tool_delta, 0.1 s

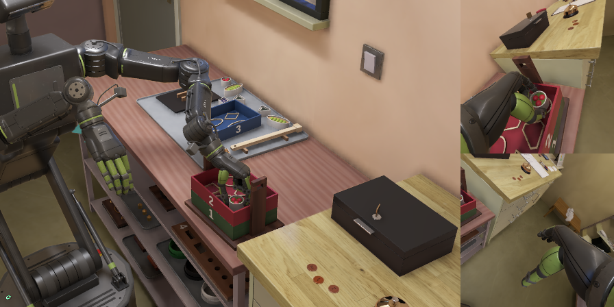R -276 834 1209, 0 100 0, 65 0 -76, 96, tips 15 -12 123, 21 106 124, 4 106 125, -13 107 122, -28 104 102. L 21 1001 1335, 6 95 -31, -96 14 25, 23, tips 15 -21 124, 15 -73 125, 6 -45 62, -10 -42 56, -22 -42 51. Base. Camera 1108, 0 54 84, 100 0 0

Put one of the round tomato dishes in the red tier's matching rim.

R500500500 L500500501500500500485t501485497i502514497m500500500r499501501l500500500 B500500500
